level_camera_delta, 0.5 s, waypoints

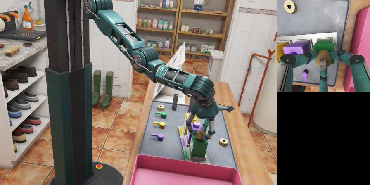R 287 559 832, 6 100 7, -58 9 -81, 33, tips 0 -25 152, 21 12 152, -22 13 152. Base. Camera 692, 3 44 90, 100 -7 0

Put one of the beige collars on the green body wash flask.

R500502500500593500485t500508497i491493496m509493496 B500500500
